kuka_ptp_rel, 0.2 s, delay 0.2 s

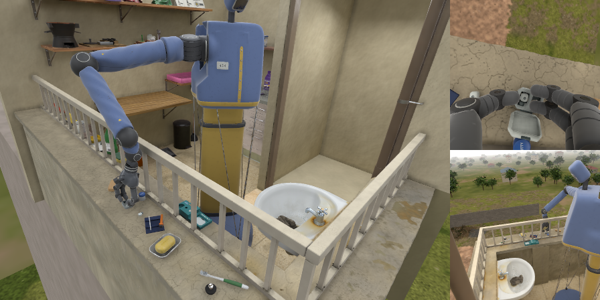R joints 79 64 -120 104 -57 -27 -97, 590 -560 856, 7 -22 -97, -71 -70 11, 16, tips 0 -20 159, 15 18 160, -15 19 161. Torso joints 934. Base. Camera 1724 -235 1693, -89 12 -43, 11 99 5

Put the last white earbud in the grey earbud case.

PTP_REL {A1 0.84, A2 0.14, A3 0.55, A4 0.53, A5 -1.43, A6 0.39, A7 0.54}
GRIP(16.1)
